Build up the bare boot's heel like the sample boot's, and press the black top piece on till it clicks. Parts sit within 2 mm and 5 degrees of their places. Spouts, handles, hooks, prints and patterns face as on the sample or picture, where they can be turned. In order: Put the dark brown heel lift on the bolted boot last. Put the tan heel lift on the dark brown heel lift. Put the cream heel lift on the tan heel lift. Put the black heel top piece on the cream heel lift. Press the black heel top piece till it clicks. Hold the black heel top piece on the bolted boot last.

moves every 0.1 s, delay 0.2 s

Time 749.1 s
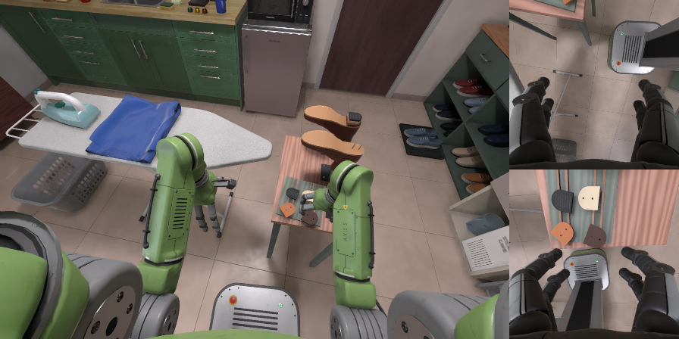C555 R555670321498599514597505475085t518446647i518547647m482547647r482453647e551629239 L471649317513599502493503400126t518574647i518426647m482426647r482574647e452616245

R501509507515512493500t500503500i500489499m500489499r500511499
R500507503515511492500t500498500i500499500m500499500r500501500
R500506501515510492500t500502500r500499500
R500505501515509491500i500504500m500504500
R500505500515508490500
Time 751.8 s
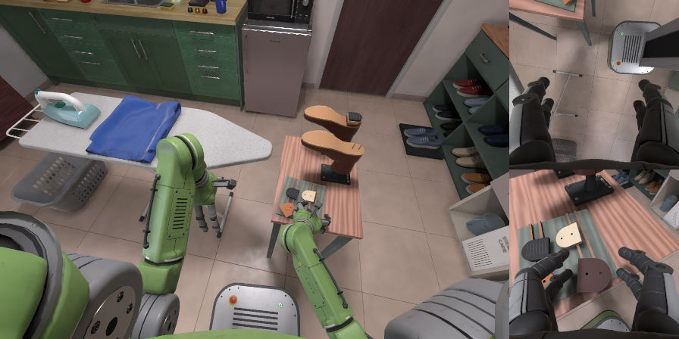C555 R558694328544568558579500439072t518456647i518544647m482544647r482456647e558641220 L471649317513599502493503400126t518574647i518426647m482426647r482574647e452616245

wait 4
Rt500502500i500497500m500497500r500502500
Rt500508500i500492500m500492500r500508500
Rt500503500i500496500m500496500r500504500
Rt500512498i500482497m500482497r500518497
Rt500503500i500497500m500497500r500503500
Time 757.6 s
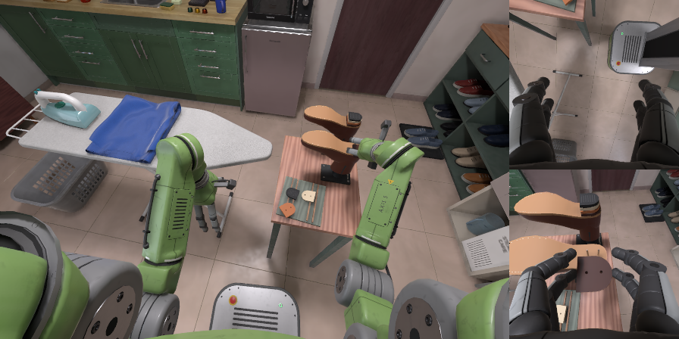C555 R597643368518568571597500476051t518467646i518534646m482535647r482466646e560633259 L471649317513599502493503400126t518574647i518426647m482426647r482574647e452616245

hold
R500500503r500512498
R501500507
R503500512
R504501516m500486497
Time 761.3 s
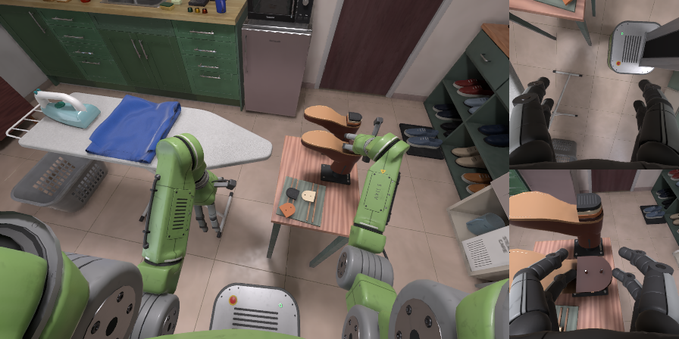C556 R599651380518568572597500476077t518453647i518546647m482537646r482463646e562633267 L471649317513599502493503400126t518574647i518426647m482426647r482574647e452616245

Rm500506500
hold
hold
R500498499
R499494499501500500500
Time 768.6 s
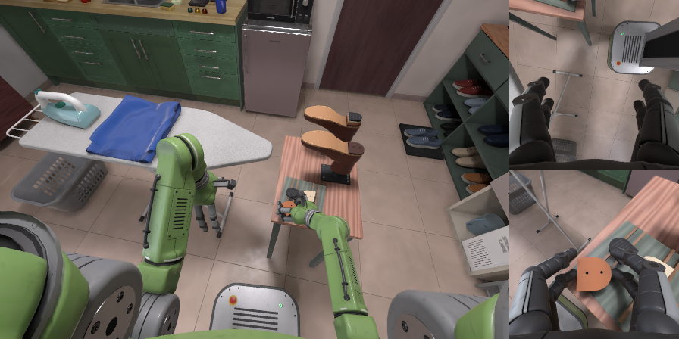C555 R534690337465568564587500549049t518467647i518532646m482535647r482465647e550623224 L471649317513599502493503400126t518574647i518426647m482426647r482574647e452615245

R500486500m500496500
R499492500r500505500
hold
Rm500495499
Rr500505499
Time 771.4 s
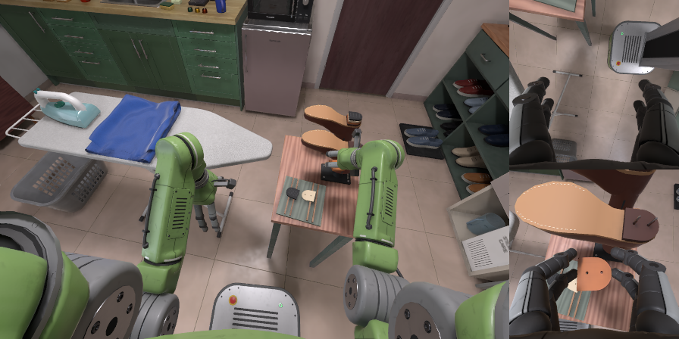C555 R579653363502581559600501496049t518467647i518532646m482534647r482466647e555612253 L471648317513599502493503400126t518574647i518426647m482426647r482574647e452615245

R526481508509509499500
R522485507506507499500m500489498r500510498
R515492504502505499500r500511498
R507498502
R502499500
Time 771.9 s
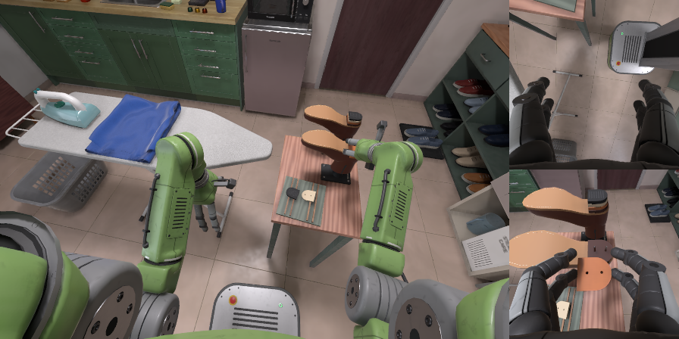C555 R594642368515568572598501479049t518467647i518532646m482534647r482466647e557613253 L471648317513599502493503400126t518574647i518426647m482426647r482574647e452615245

hold
hold
R500500499m500488498
Rr500512498
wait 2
R499499499501501500500
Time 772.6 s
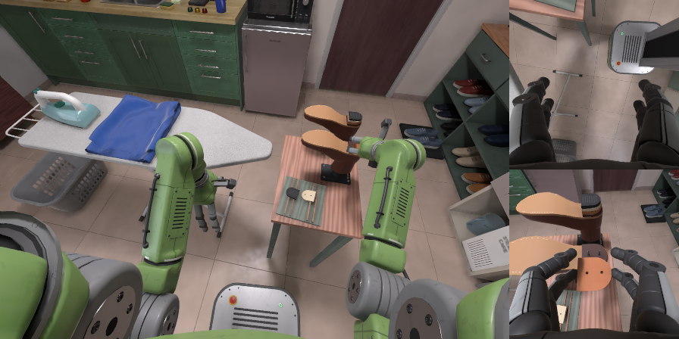C555 R597642369516568571597500477049t518467647i518532646m482534647r482466647e557613254 L471648317513599502493503400126t518574647i518426647m482426647r482574647e452615245

R500499500
R501499504500500500500m500487498
R502499509r500513498e504505511 Le500499500
R502500514e506508515 Le500498500
R503500517e506507518
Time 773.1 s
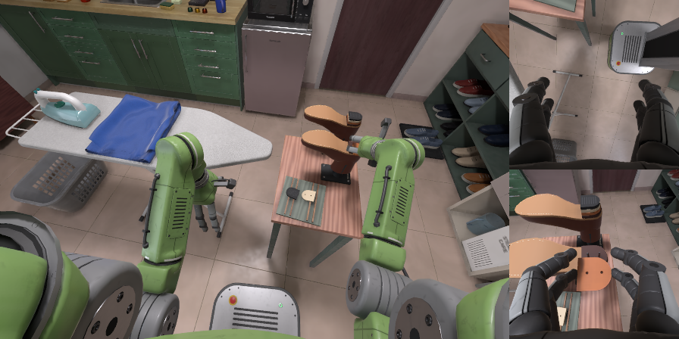C555 R597642371517568571597500477049t518467647i518532646m482534647r482466647e558613255 L471648317513599502493503400126t518574647i518426647m482426647r482574647e452615245

R504500517e506504518 Le500500500
R504500514
R502499510m500486498
R501499505
R500500501r500514498
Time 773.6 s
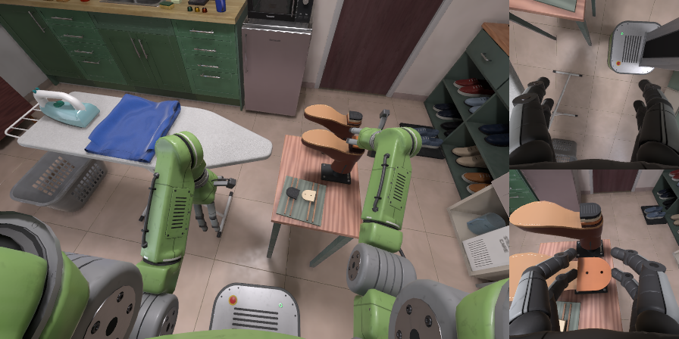C556 R599642379517568571597501477049t518467647i518532646m482534647r482466647e561615263 L471648317513599502493503400126t518574647i518426647m482426647r482574647e452614245

R500501499
R500502499
R500503499m500486497
R499503499
R499503499
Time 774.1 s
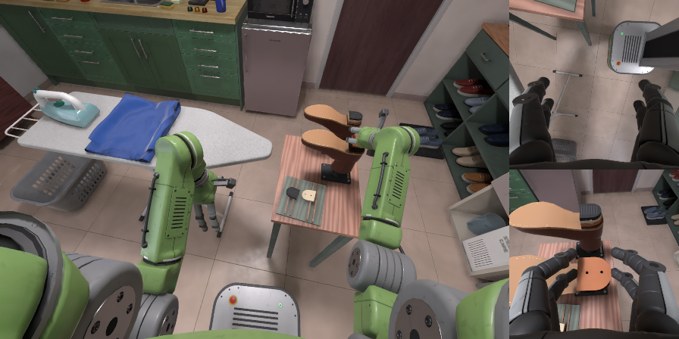C555 R599643381517568572597501477049t518467647i518532646m482533647r482466647e561615265 L471648317513599502493503400126t518574647i518426647m482426647r482574647e452614245

R500503499
R500503499r500515497
hold
hold
hold
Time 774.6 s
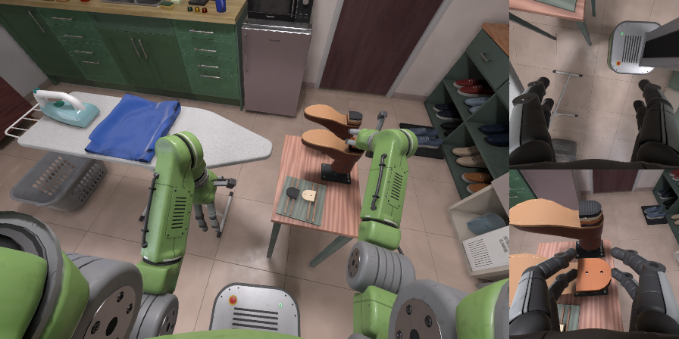C555 R599645381517568572597501477049t518467647i518532646m482533647r482466647e561616265 L471648317513599502493503400126t518574647i518426647m482426647r482574647e452614245

R500501499m500485497
R500503499m500485496
R500506499r500515496
R500507499
R500506499r500516496
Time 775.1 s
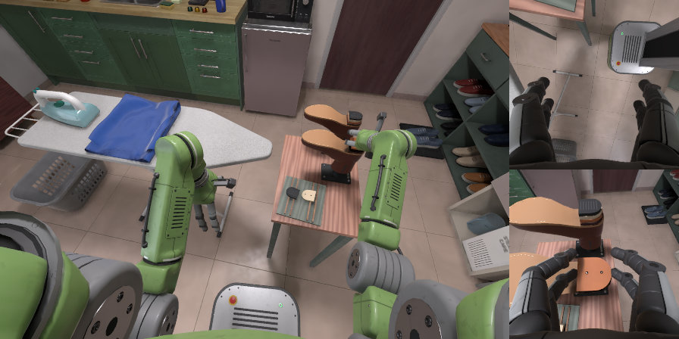C555 R599646380517568572597501477049t518467647i518532646m482533647r482466647e561616265 L471648317513599502493503400126t518574647i518426647m482426647r482574647e452614245

R499504499
R499502499
hold
hold
Rt500497500i500503500m500488497r500513497
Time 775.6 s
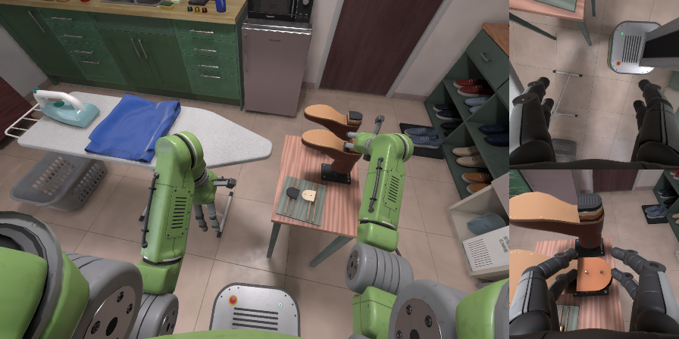C555 R599649380517568572597500477049t518467647i518532646m482533646r482467646e561617264 L471648317513599502493503400126t518574647i518426647m482426647r482574647e452614245

Rt500491500i500509500m500494498r500507498
Rt500486500i500514501m500502500r500499500
Rm500504500r500497500
R500499499m500506500r500495500
Rm500507500r500493500
Rm500509500r500491500
Rr500492501
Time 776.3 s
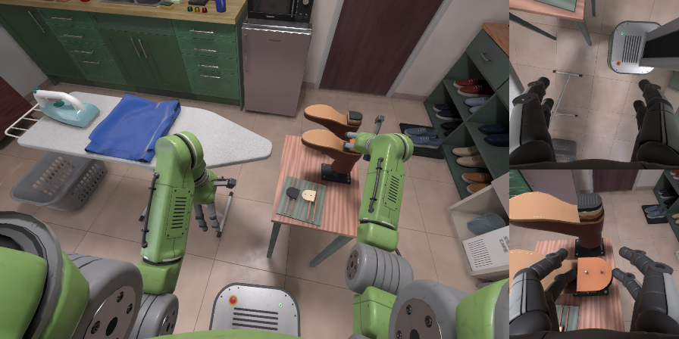C555 R599649380517568572597501477076t518453647i518546647m482537646r482464646e561617264 L471648317513599502493503400126t518574647i518426647m482426647r482574647e452614245

Rm500505500r500494500
hold
hold
R499496499r500499500
R498492497500499500500
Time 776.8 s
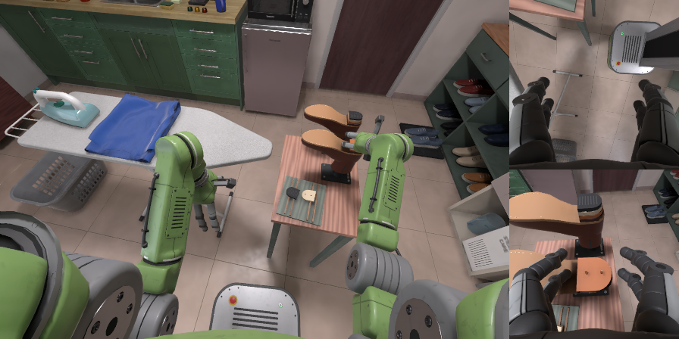C555 R599649380517568572597501477078t518453647i518546647m482546646r482454646e561617264 L471648317513599502493503400126t518574647i518426647m482426647r482574647e452614245

R495487492499496500500
R491485486498492500500
R484490478497486500500
R477499471496480500500
R474508469495476500500e497505484
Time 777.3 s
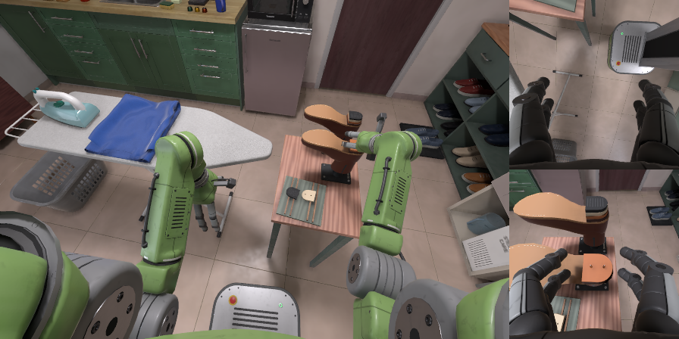C556 R596644376510569571599500485078t518453647i518546647m482546646r482453647e561616262 L471648317513599501493502400126t518574647i518426647m482426647r482574647e452614245

R473515471495475500500e498510488 Le500500501
R473520474495475499500e499507492
R473522477495474499500e499503495
R473525479495474498500e500503499
R473527482495474498500e501503503
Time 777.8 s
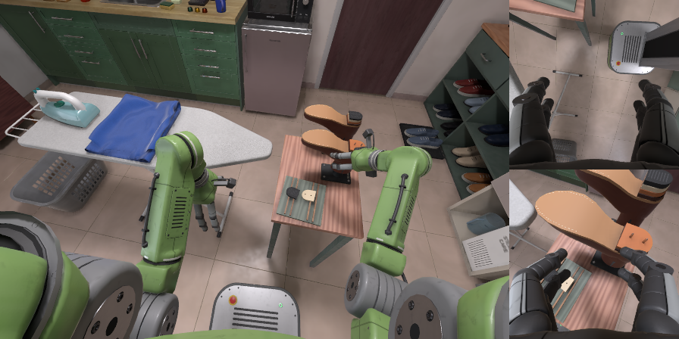C555 R581651361482575563596499529078t518453647i518546647m482546646r482453647e559618254 L471648317513599501493502400126t518574647i518426647m482426647r482574647e452614245

R473528485495474497500e502503507
R474530487495474497500e502504509
R475531490496475497500e502504513
R475533493496475496500e502506515 Le500499500
R477533497497476496500
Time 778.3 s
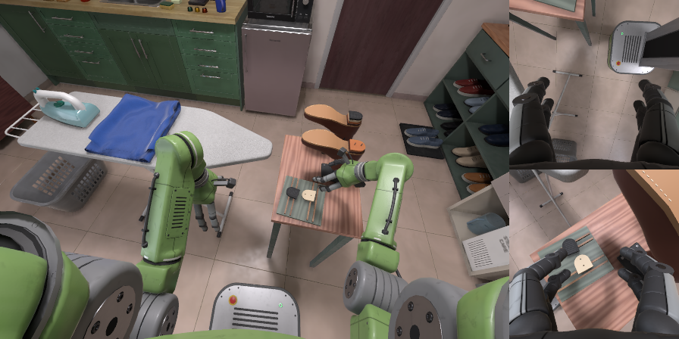C555 R566667352460582541571499571078t518453647i518546647m482546646r482453647e559620256 L471647317513599502493503400126t518574647i518426647m482426647r482574647e452614245

R480533500498478496500
R484529501499484497500
R489524501499489498500
R495516500500494499500
R498509500500498499500
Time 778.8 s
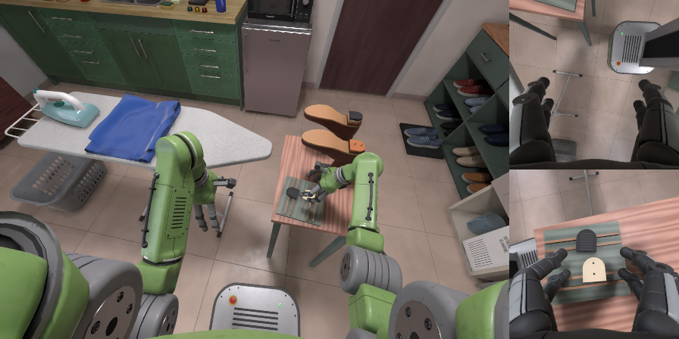C556 R555685351454586521539499592078t518453647i518546647m482546646r482453647e560624265 L471648317513599502493503400126t518574647i518426647m482426647r482574647e452614245

R499504499
hold
hold
hold
hold
R500501500t500505500i500496499m500494500r500505500
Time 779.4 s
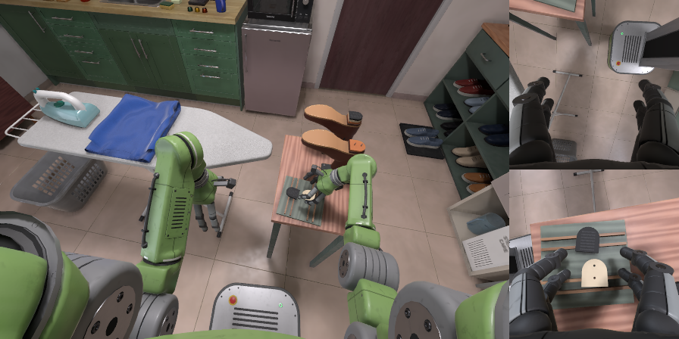C555 R554689351454587519536499593078t518453647i518546647m482546646r482453647e560625267 L471648317513599502493503400126t518574647i518426647m482426647r482574647e452614245

R500504499
R500508499i500496500r500505500
R500511499t500500499i500499500m500499500r500501500
R500511499t500507499i500489499m500489499r500511499
R499511498t500502500i500498500m500498500r500502500
R500508499t500506500i500492500m500491500r500509500
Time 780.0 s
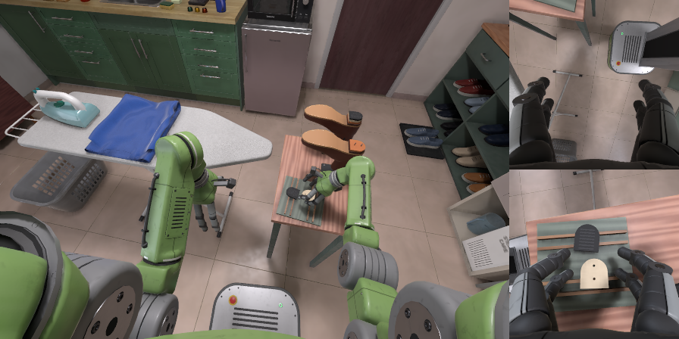C555 R554692352454587519536499593069t518458647i518543647m482541646r482458647e560626267 L471648317513599502493503400126t518574647i518426647m482426647r482574647e452614245

R500505499t500499501i500502501m500504501r500498501
R500502499i500502500r500498500
Rt500498500
Rm500502500r500496500
hold
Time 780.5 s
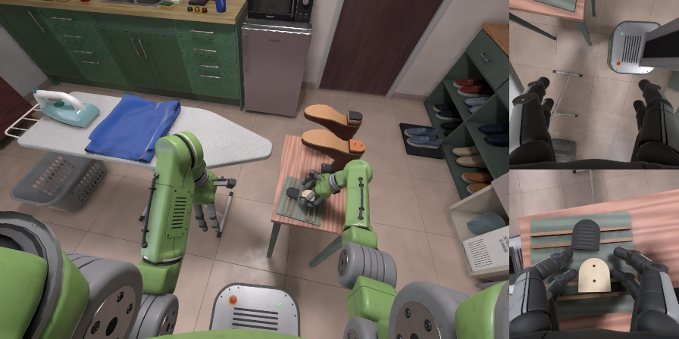C555 R554696351454587519536499593061t518461647i518538647m482537647r482464647e560627268 L471648317513599502493503400126t518574647i518426647m482426647r482574647e452614245

Rt500503500i500497500m500497500r500502500
Rt500509500i500491500m500491500r500505500
Rt500510500i500490500m500490500
Rt500505500i500495500m500495500
Rt500504500i500496500m500496500r500505500
Rt500502500r500505500
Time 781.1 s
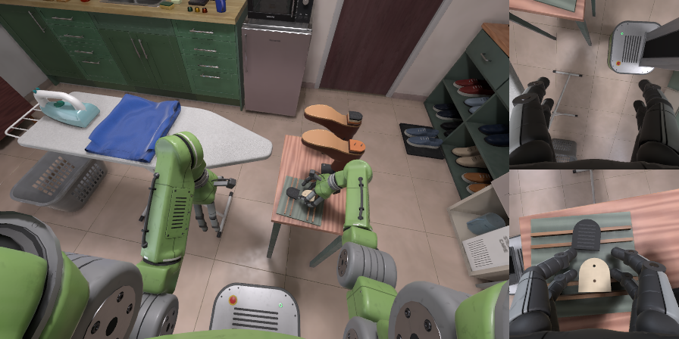C555 R554696351454587518536499593047t518469647i518532647m482532647r482465646e560627268 L471648317513599502493503400126t518574647i518426647m482426647r482574647e452614245

R500500500501500500500
Rt500501500i500498500m500497500r500502500
Rt500505499i500493499m500492498r500507499
R499497499t500508498i500488497m500486497r500513498
R499493499t500499500i500501500m500499500r500505500
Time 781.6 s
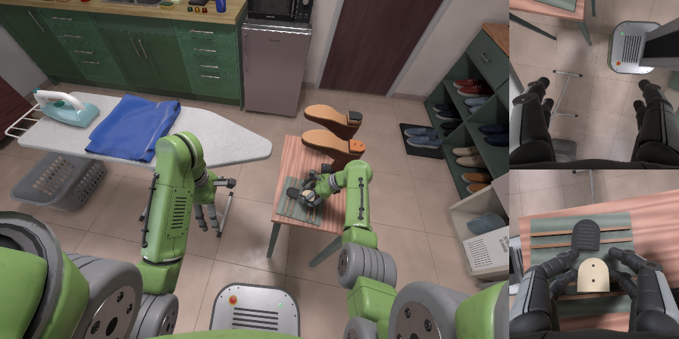C555 R554696352454587519536499593042t518471647i518529647m482530647r482466646e560627268 L471648317513599502493503400126t518574647i518426647m482426647r482574647e452614245

R500485500r500506500
R500478499r500506500
R500475499r500507500
R500476499m500497499
R500482499m500496499r500506499
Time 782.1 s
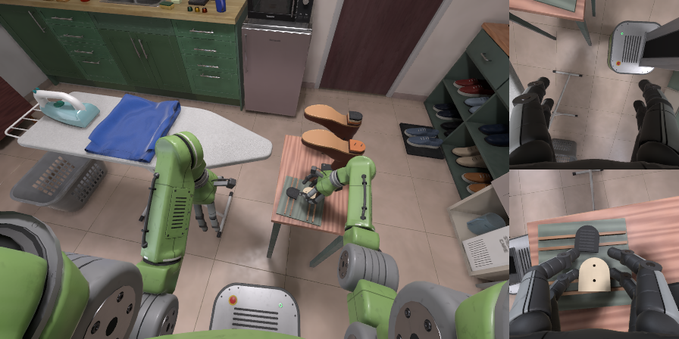C556 R554689351454587519536498593041t518472646i518528646m482532647r482469647e560625266 L471648317513599501493502400126t518574647i518426647m482426647r482574647e452614245

R500490500m500495499r500506499
R499495500m500494498
Rm500493498r500506498
Rm500492498r500507498
hold
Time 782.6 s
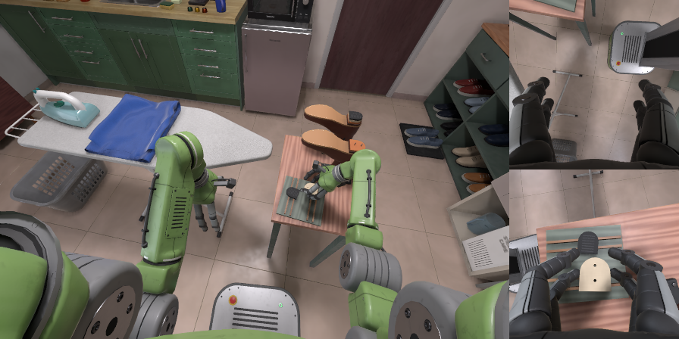C555 R554682351454587519536498593041t518471646i518529646m482532647r482470647e560623266 L471648317513599501493502400126t518574647i518426647m482426647r482574647e452614245

Rm500492499
R501498499501499499500m500491499
R501496499503497497500r500508498
R502492499506493495500m500490498
R504488499508488492500m500490498
R506484499510484488500m500489498r500509498
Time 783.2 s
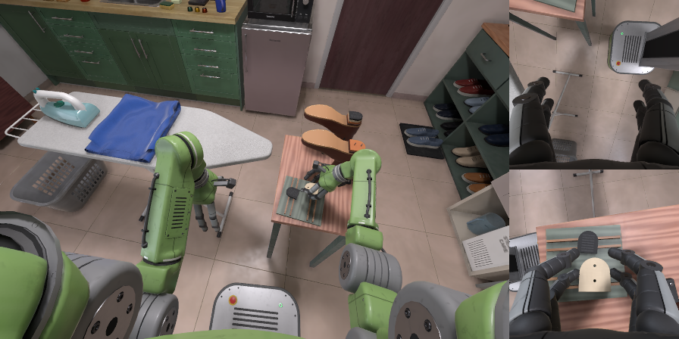C556 R555682351455587520534496594041t518471646i518529646m482532647r482470647e560623265 L471648317513599501493502400126t518574647i518426647m482426647r482574647e452614245

R507482499512480485500
R507481500511477484500m500488498
R508480501510477483500r500510498
R508481503509476483500m500488498
R508482503508476483500m500488498r500511498
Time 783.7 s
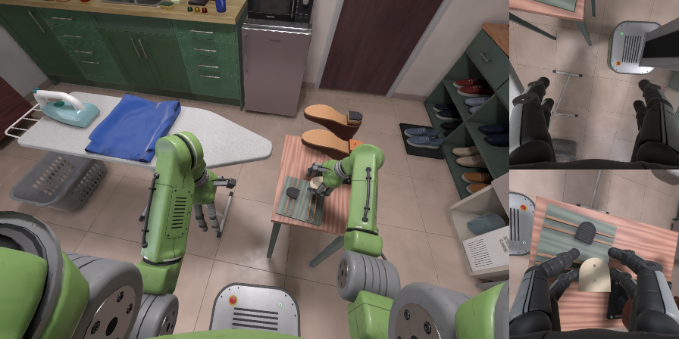C555 R558674352468592524498474596041t518471646i518529646m482531647r482469647e558623262 L471648317513599502493503400126t518574647i518426647m482426647r482574647e452614245

R509482503507475483500
R508482503506475482500m500487497r500512498
R508483504505475482500
R509483505504476482500r500513498
R509483506503475482500m500487497
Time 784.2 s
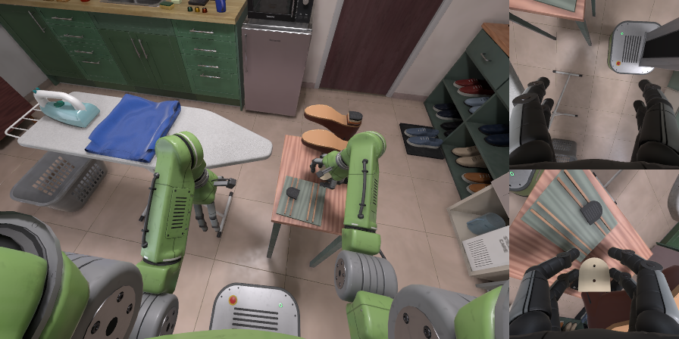C555 R564664354487595528446469579041t518471646i518529646m482530647r482469647e556623263 L471648317513599501493502400126t518574647i518426647m482426647r482574647e452614245

R509484506501475481500m500486497
R509485507500475481500r500514497
R508486507499475481500
R508485508498476482500r500515497
R509486508496476482500
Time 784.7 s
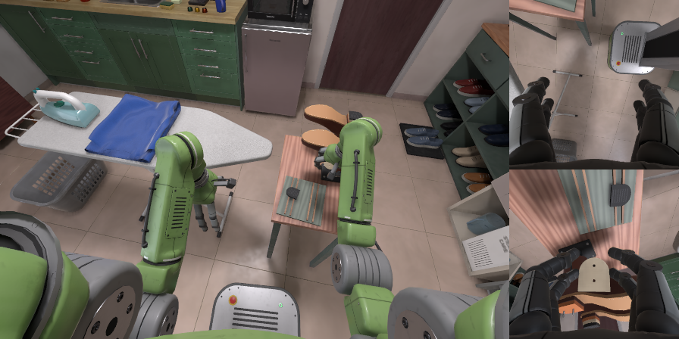C555 R569655357506595530410493542041t518471646i518529646m482530647r482469647e555622267 L471648317513599502493503400126t518574647i518426647m482426647r482574647e452614245

R510487509495476481500m500485497r500516496
R509488510494476481500
R509488511492476481500r500516496
R509488511491477482500r500516496
R509489511489477482500m500484496r500517496
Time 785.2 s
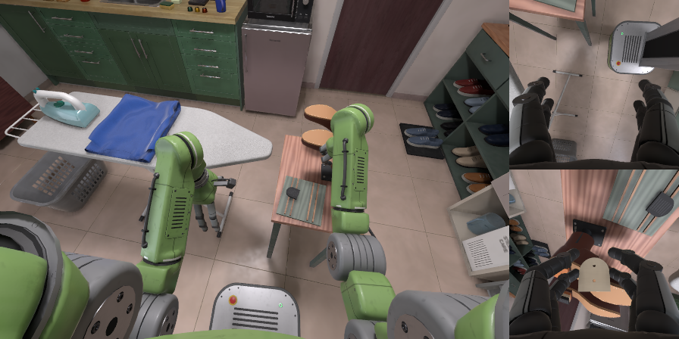C555 R575648363525592530404528497041t518471646i518529646m482530647r482469647e554621274 L471648317513599502493503400126t518574647i518426647m482426647r482574647e452614245

R509490511488478482500
R508491513486479483500m500483496
R508492513483480484500
R509493513481480485500r500517495e497491526 Le500499501
R508495513480481487500m500482495r500518495
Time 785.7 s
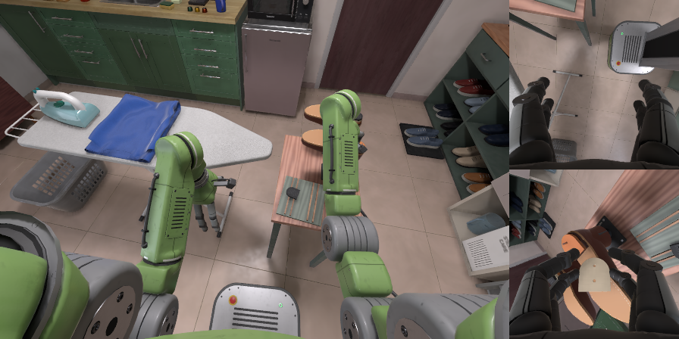C555 R581643370544587524429550450041t518471646i518529646m482531647r482470647e552618283 L471648317513599502493503400126t518574647i518426647m482426647r482574647e452614245

R507496514479483488500
R507497513477484489500
R506498512476486491500m500481495r500518495
R505500510476488493500
R503501507478492495500r500519495
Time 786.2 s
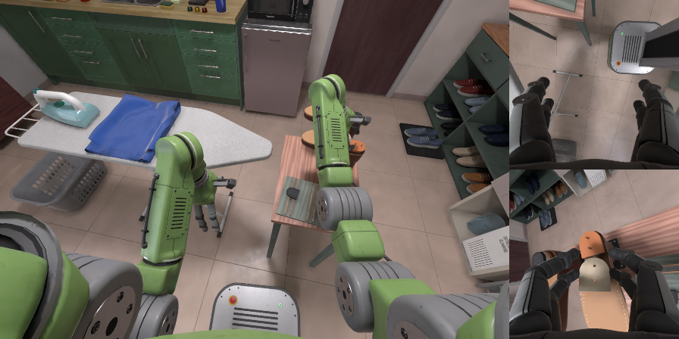C556 R586640377558581507464534413041t518471646i518529646m482531647r482470647e550610298 L471648316513599502493503400126t518574647i518426647m482426647r482574647e452614244

R502501505482495497500
R501501503490496499500m500480494
R500502501496497500500
hold
R501499498500500500500m500480494r500520494
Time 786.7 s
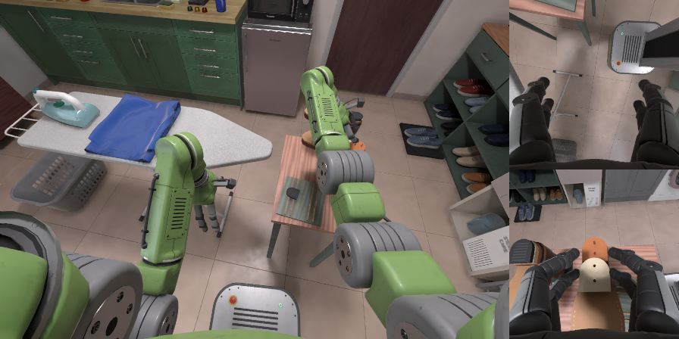C556 R588641381565575487479502402041t518471646i518529646m482530647r482470647e549597311 L471648316513599502493503400126t518574647i518426647m482426647r482574647e452614244

Rm500479494
R500500499
hold
Rr500521494
hold
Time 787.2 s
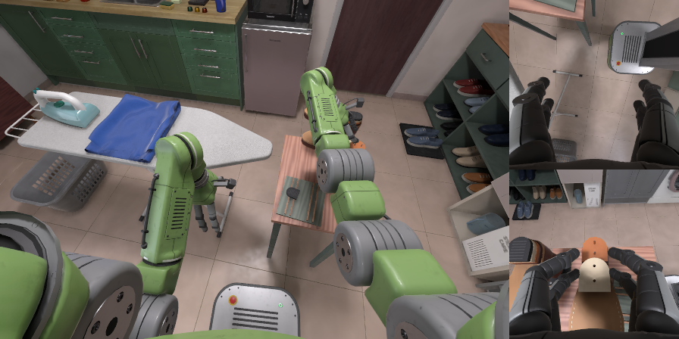C556 R588642381565575487480500402041t518471646i518529646m482530647r482470647e549596312 L471648316513599502493503400126t518574647i518426647m482426647r482574647e452614244

Rm500478493
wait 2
R504499498r500522493
R509499497m500478493
R515500495m500477493
R519501493
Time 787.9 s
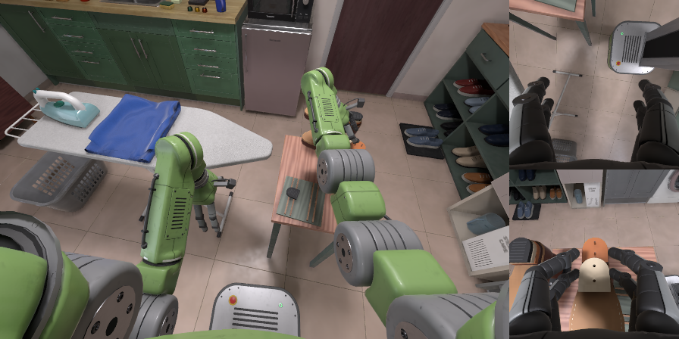C556 R589642381565575487480500402041t518471646i518529646m482530647r482470647e549597311 L471648316513599501493502400126t518574647i518426647m482426647r482574647e452614244

R522501493r500523493
R521500494
R516500495500500499500
R510500496m500476493
R505500497r500524493
